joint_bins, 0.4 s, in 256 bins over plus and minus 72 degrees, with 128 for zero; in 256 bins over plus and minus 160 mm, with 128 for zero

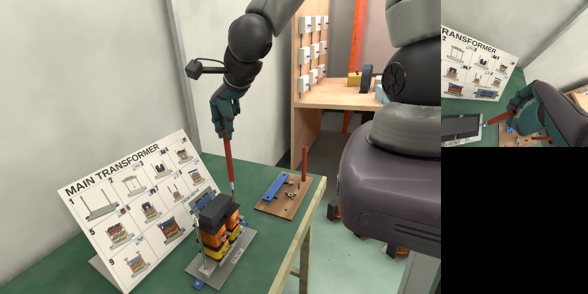R joints 56 23 77 133 96 -47 -69, 426 17 327, 0 1 -100, 86 -50 0, 8, tips 15 31 124, 24 53 126, 6 54 125, -10 43 56, -22 42 51. Torso joints 840. Base. Camera 111 461 539, 55 -73 -42, -82 -55 -12

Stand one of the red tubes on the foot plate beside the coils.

123 131 123 129 122 127 132 0 128 128 128 128 128 128 128 128 128 128 128 128 128 128 128 128 128 128 128
